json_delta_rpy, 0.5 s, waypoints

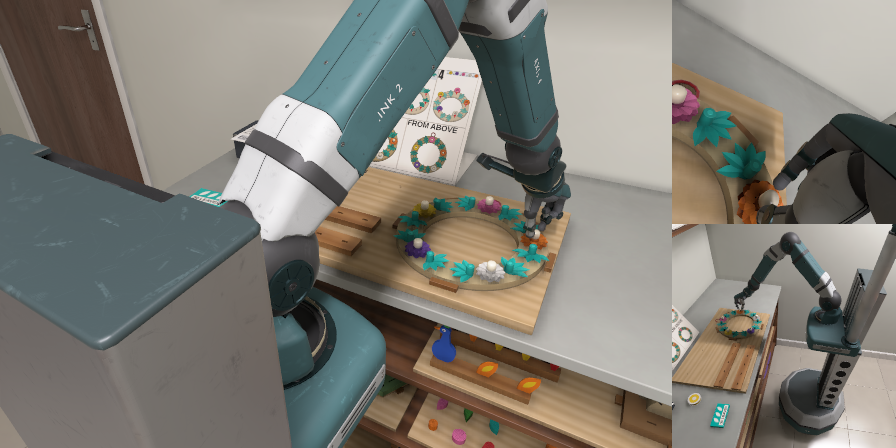R 630 -161 72, 3 7 -100, 92 -39 0, 9, tips 15 30 124, 15 64 126, 7 44 72. Base. Camera -195 -259 595, 69 46 -56, 54 -84 -3

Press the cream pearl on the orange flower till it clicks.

{"arm": {"position": {"x": 1.0, "y": -1.2, "z": 13.0}, "rotation": {"roll": -4.0, "pitch": 1.4, "yaw": 6.0}, "grip": 0.10, "thumb": {"thumb_x": 0.2, "thumb_y": 0.1, "thumb_z": 0.1}, "index": {"index_x": 0.0, "index_y": -0.8, "index_z": -0.1}, "middle": {"middle_x": -0.5, "middle_y": -0.2, "middle_z": 1.7}}}
